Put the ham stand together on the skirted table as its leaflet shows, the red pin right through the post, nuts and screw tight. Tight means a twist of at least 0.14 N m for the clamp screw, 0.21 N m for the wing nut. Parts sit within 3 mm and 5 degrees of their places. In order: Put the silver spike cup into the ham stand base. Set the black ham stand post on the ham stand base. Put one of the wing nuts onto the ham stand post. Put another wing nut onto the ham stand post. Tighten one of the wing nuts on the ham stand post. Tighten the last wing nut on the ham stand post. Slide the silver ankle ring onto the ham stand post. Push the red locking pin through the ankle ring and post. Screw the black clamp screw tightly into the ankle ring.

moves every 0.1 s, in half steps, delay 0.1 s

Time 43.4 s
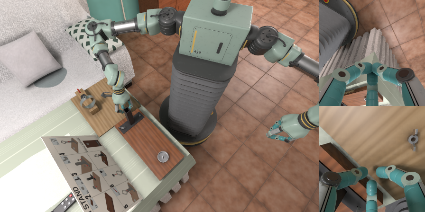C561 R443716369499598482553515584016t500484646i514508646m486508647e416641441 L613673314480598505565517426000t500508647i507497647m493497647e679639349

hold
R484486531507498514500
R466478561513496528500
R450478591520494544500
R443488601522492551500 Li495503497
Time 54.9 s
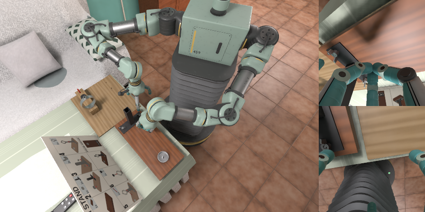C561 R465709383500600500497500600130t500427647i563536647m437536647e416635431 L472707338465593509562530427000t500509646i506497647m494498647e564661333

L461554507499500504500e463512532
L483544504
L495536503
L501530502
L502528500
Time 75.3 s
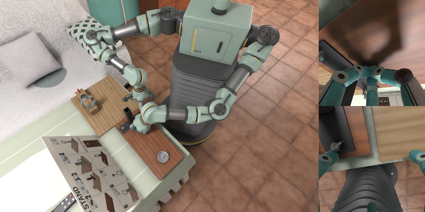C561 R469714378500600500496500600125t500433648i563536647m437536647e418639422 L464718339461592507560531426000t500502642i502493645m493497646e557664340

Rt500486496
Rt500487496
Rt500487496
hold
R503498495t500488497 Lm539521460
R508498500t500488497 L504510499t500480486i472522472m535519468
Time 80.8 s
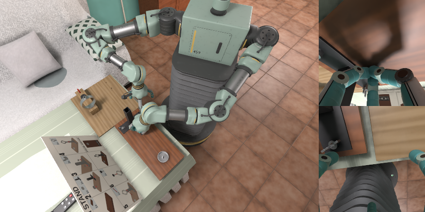C561 R468713380500600497495503600125t500433647i563536647m437536647e417639426 L462718339458591506558532425000t500502642i500492644m492498646e557665339

R492490508 L506514500m540520461
R483488510 L506520500
R485490509 L506522500
R507502496 L502496500500500500500
hold
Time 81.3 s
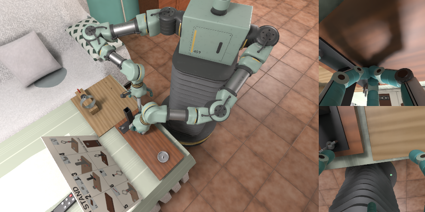C561 R467711381500600497495503600129t500427647i563536647m437536647e416638429 L462718339457590506558532425000t500502642i500492644m492498646e558666339

Lt500477482m539520461
Li471524467m539519461
R505496503 Lt500478482m538518461
R496492509 L506508501t500483486i477521475m533515470
R477484517 L506526501500500498500t500489491i483517483m527511479
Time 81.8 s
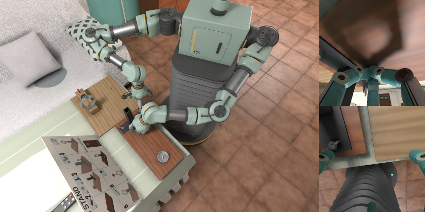C561 R468712380500600497495503600129t500427647i563536647m437536647e417639427 L462717339457590506558532425000t500502642i499492644m492499647e558665339

R470480519498500500500 L506536501t500495495i490513490m520507487
R478486515 L506536501t500500499i498508496m511502494
Lt500490494i485516486m524509483
R496498501 L506534501503498495500t500480486i473523471m536516468
Lt500477484i470524466m538519463
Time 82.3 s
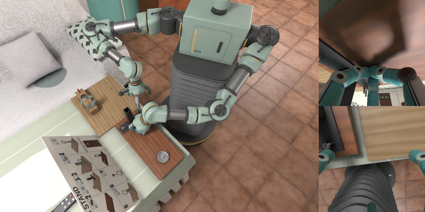C561 R464710383500600496495504600129t500427647i563536647m437536647e416637433 L462718339456590505557532425000t500503641i501492644m492498645e558666340

Li471524467m538519464
hold
Lt500479485i474526469m539518465
hold
Li474526469m539519465
Lt500478484m540519464
R502500499
R505504497
R507508498 Lt500478484
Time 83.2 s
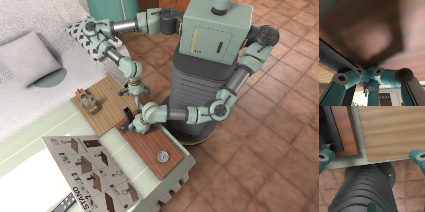C561 R464710383500600496495504600129t500427647i563536647m437536647e416637433 L462718339456590505557532425000t500500641i497491643m491499645e558666340

R509510496
R509510496 Li474527468
R511510497
R509510496
R511510497
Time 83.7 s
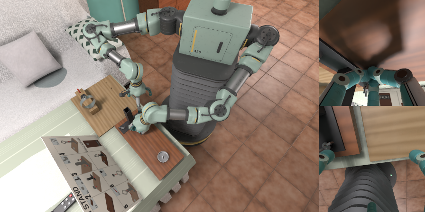C561 R466712382500600497495503600129t500427647i563536647m437536647e416638431 L462718339456590505557532425000t500500641i496490643m491499645e558666340

R511510497
R511510497
R511510499
R510508494
R508504492
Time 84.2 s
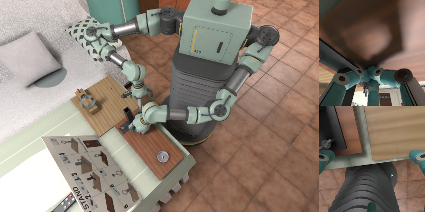C561 R468714382500600496495504600129t500427647i563536647m437536647e417640429 L462718339456590505557532425000t500500641i496490643m491499645e558666340

R507500487
R508498485
R506498485
R502500484
R498500485
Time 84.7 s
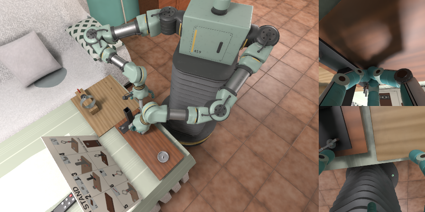C561 R469715379500600496495504600129t500427647i563536647m437536647e417641426 L462718339456590505557532425000t500500641i496490643m491499645e558666340

R496500484
R494498482
R492500482t500496499
R502500500t500493499 L500500498500500500500
Rt500490498
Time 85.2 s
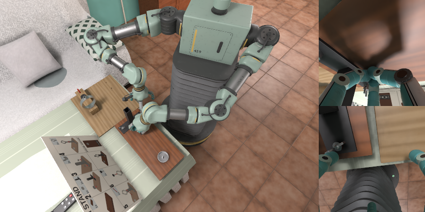C561 R469714377501600496494504600125t500434648i563536647m437536647e418641424 L462718339456590505557532425000t500500641i496490643m491499645e557666340

Rt500489498
R502500500t500490498 Lm540519462
Rt500490498
Rt500490498 Lm541518461
R505500497t500490497 L504506499t500479483i477525470m540517463
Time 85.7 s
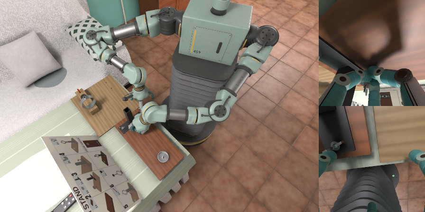C561 R469715378501600496494504600128t500430647i563536647m437536647e417641425 L461718339456590505557532425000t500501642i495491642m491501646e558666340

R509502504t500490497 L504514499t500484488i483522478m534514472
R512504509t500490497 L504524499t500489493i489518486m528510481
R509502506 L504534499t500495497i497514493m520505489
R502500500t500497499 L504540499t500489492i489518485m528510480
R496500493t500503501 L504542499t500479484i477525470m539517464
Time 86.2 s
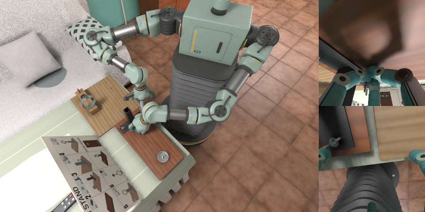C561 R471715379500600496495504600134t500421645i563536647m437536647e418641424 L461718339455589504557533424000t500501642i496491643m491500646e558667340

R491498485t500506502 Lt500478483i475526468m540518462
R490498481t500506502 Li476526469m540518463
R485498478t500505501 Li477525470m540517464
R481498477
R477500478 Lt500478484i477526471m541517464
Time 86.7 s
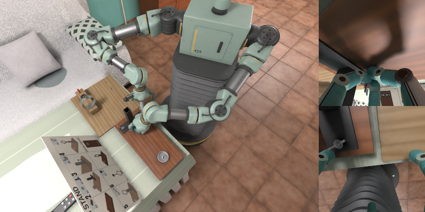C561 R470715377501600496493504600128t500429647i563536647m437536647e418641424 L461718339453588504556533424000t500500641i494491641m491501645e558667340

R474500481
R473500485t500496499
R474500487t500494499
R476500490t500493499
R478500490t500492499
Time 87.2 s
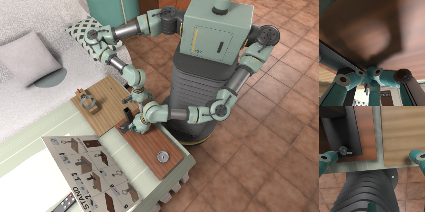C561 R468715375501600496490504599126t500432647i563536647m437536647e418641423 L461718339453588504556533424000t500499641i493491641m490501645e558667340

Rt500491498
Rt500490498
Rt500490498
R480500491500512502500t500489498
Rt500489497
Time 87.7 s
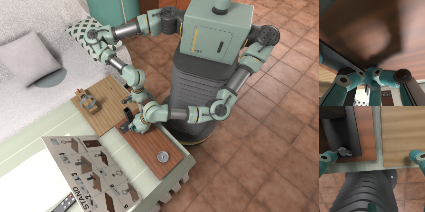C561 R468714375501600497489503599127t500431648i563536647m437536647e418640424 L461718340453588504556533424000t500499641i492491641m490502645e558667340

Rt500489497 Lt500480484
Rt500488497
R481500487t500488497 Lt500481485i481525474m540515466
R477500484t500488496 L508542494t500487490i488521482m534512475
R476500481t500488496 Lt500493494i494517489m528509483
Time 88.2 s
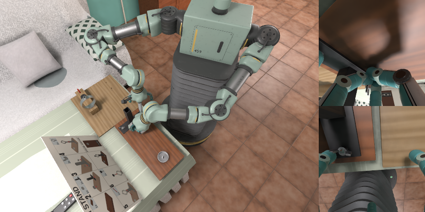C561 R468714375501600497489503599128t500429647i563536647m437536647e418640424 L461718340453588504555533423001t500498641i490491640m490504644e558667340

R474500481t500487496 L508544494t500498498i501513495m521505490
Lt500504502i508509501m513501497
Rt500486496 Lt500505503i509508502m511499498
Lt500493496i494516491m526507486
Rt500485496 Lt500482487i481523476m538514470
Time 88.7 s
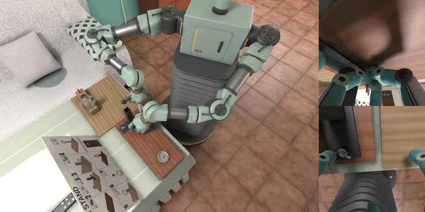C561 R467714375501600498488503599128t500429647i563536647m437536647e418640424 L461718340453588503555532423000t500500641i494491641m490504645e558667341

Lt500479484i478525472m541515464
Rt500484495 L508544492i480524473
Li482524475
Li485525478m540512467
R480500482t500485495 Lt500484487m538510469
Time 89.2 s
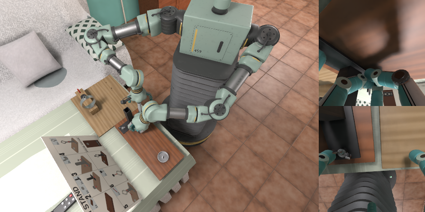C561 R467715375502600497488503599129t500428647i563536647m437536647e418640424 L460718340453588504555533423006t500495639i486491636m492508642e557667341

R485500486499514504500t500485495
R499498496500508502500t500484495 L517546490
R503488503500500502500 L515548489t500499500i503516499m522502492
R487466503500494500500 Lt500503503i508512503m516499496
R457446506502484500500t500495498 L515550489t500506504i512510505m512497499
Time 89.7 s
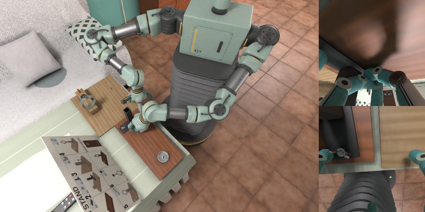C561 R467714375501600497487503599135t500419645i563536647m437536647e418640424 L460718340453588504555532423007t500494639i485491637m492507643e557667341

R417442510502472500500t500510503 Lt500509505i516507507m506495502
R385450512501460502500t500513504 Lt500510506i517507507m505494503
R366460509501452502500t500511503 Lt500510506i517506507m505495503
R363468496501448502500
R375478464503448503500t500502501 Lt500510505
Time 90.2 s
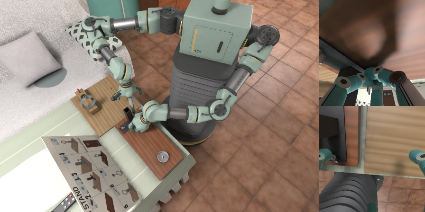C561 R451704377500600498468502595131t500425646i563536647m437536647e415633437 L460718340453588503555532423005t500495641i488490638m491507644e558667340

R398492431503448503500 Lm505495502
R435508405503450503500e505490423 Lt500510505
R468522399501456502500 L511552488t500509505i514506506m506496502
R487534414501468502500 Lt500508504i513506505m507497501
R495536437500480500500
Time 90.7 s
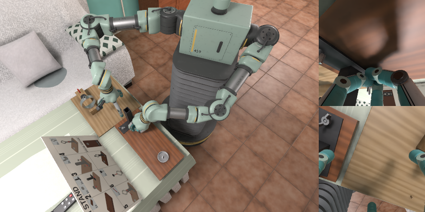C561 R433703366500600500437500578130t500427647i563537647m437536647e416630431 L460718340453588503555532423004t500496641i488490638m492507644e558668340

R499528465500490500500
R500516484
hold
R501502496 Lt500509505
Li512505506
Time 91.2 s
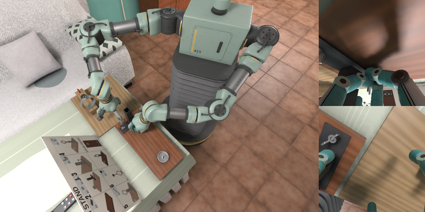C561 R432708358500600500431500572130t500427647i563537647m437536647e417632423 L460718340453588504555532423004t500496641i488490638m492507643e558667340

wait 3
R501502496 Lt500510505
Li512504505
Lm506497502
hold
Lt500510505
Li512503506
hold
R499502498 Lt500510505m506497502
R499508498 Lt500511505
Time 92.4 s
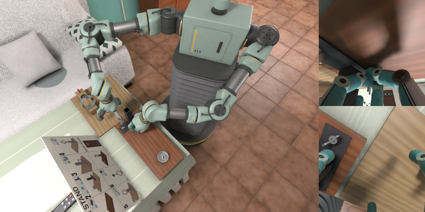C561 R432708357500600499431500572130t500427647i563537647m437536647e417632423 L460718340453588504555533423004t500497640i489490638m492508643e558667340

R499512498
R499514498 Li512502506
R499514498
R497516497
R497516497 Lt500511505
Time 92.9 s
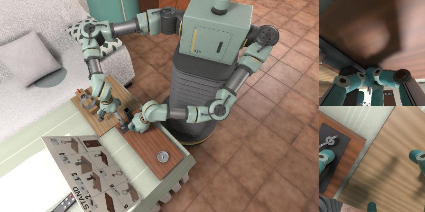C561 R432711358500600500431500572130t500427647i563537647m437536647e417633423 L460718341453588504555533423003t500497640i489491638m492508643e558667340

R497516497
R501512496
R506508493
R510504492 Lt500511506i511501506
R513500491
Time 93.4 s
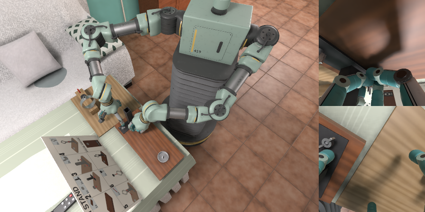C561 R432713357500600500431500572130t500427647i563537647m437536647e417634422 L460718341453588504555533423003t500498640i489491638m491508643e558668340

R513500491
R511500488
R510500486
R508500484
R507500481
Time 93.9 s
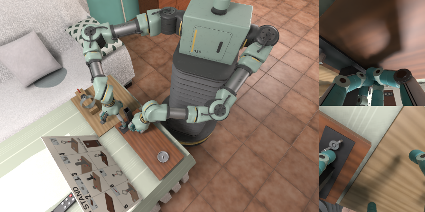C561 R434713356500600499431500572128t500429647i563537647m437536647e418634420 L460718341453588504555533423002t500498640i490491638m491508643e558668340

R503500480
R501500482t500496499 Lt500511505
R499500481
R497500481t500495499
R495500480t500495498 Li510501506
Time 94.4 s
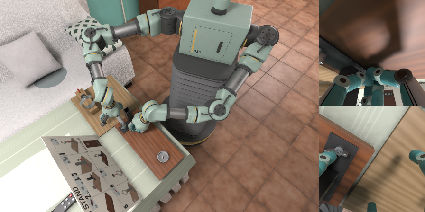C561 R435713353500600500430500572128t500429647i563537647m437536647e419635418 L460718341453588504555533423002t500498640i490491638m491508643e558668340

R490500481t500495498
R490500483 Lm506496502
R486500484t500497499
R485500488
R484500490
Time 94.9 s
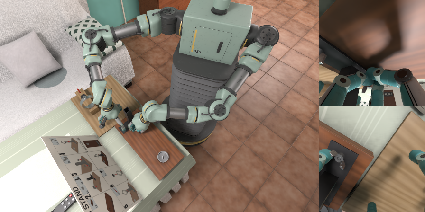C561 R433713350500600500430500571131t500424645i563537647m437536647e419635415 L460718341453588504555533423002t500498640i490491639m491508643e558668340

R483500494t500501501
R483500496t500502501
R482500499t500504502
R483500502t500505502
R484500504
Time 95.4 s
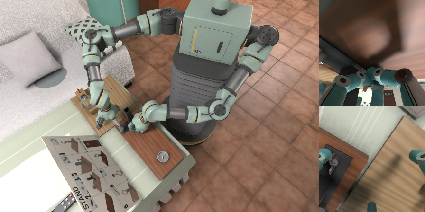C561 R430713349500600499430500572132t500423646i563537647m437536647e419635415 L460718341453588504555533423002t500499639i490491639m491508643e558668341

R486502507t500506501
R487502509t500506501
R489502512t500506501
R492502515t500506501
R496502516
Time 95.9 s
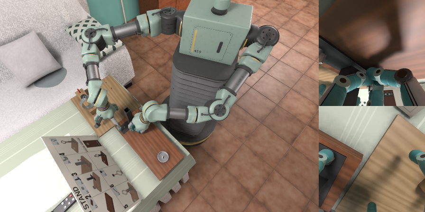C561 R428713351500600499430500572130t500426646i563537647m437536647e419635417 L460718341453588504555533423002t500498639i490491639m491508643e558668341

R500502516
R502502517t500505501
R504502516
R507502514
R509500513t500502501
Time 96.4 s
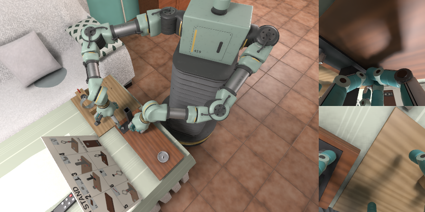C561 R428713354499600499431500572128t500429647i563537647m437536647e418634420 L460718341453588504555533423002t500498639i490491639m491508643e558668340

R512500511
R512500509t500499500 Lm505496502
R515500508
R515500506t500498499 Lm505496503
R518500502t500497499
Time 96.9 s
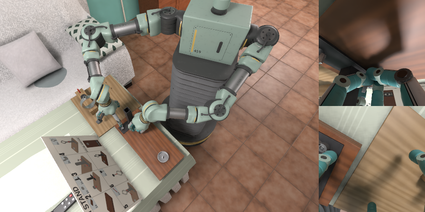C561 R430714356499600499431500573127t500431648i563537647m437536647e417634422 L460718341453588504555533423002t500498639i490491639m491508643e558668340

R517500498
R516500494t500496499
R517500492t500495499
R515500489t500495499
R513500489t500494499
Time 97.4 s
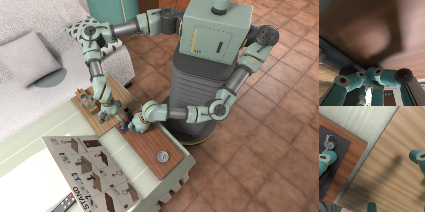C561 R433714356499600500431500572128t500430647i563537647m437536647e418635421 L460718341453588504555533423002t500499639i490491639m491508643e558668340

R512500486 Li509502506
R510500484t500493498
R507500481
R503500480
R499500479t500496499
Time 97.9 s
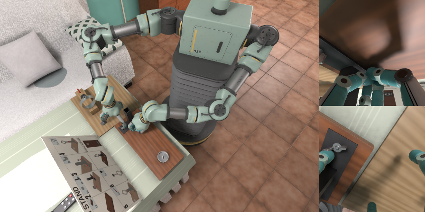C561 R435714354500600500431500572130t500426646i563537647m437536647e418635419 L460718341453588504555533423002t500499640i490491640m491508643e558668340

R497500481
R495500480
R492500482
R490500483t500498500
R487500484t500499500
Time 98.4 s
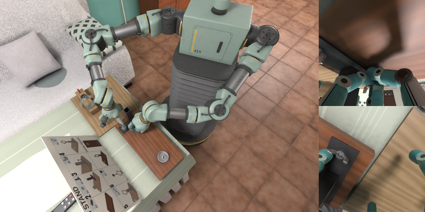C561 R434714351500600500430500572131t500424646i563537647m437536647e419635416 L460718341453588504555533423002t500499640i490491640m491508643e558668340

R485500488t500501500
R484500490
R484500492t500502500
R483500494t500502501
R482500498t500503501
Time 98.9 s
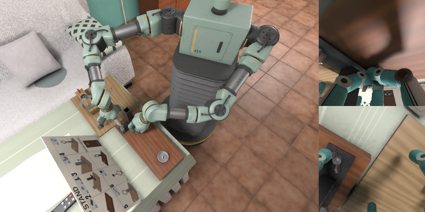C561 R432714349500600500430500571132t500424646i563537647m437536647e419635415 L460718341453588504555533423002t500499640i490491640m491508643e558668340

R482500499t500504501
R483502502
R484502506t500505501
R487502509t500505501
R489502512t500505501
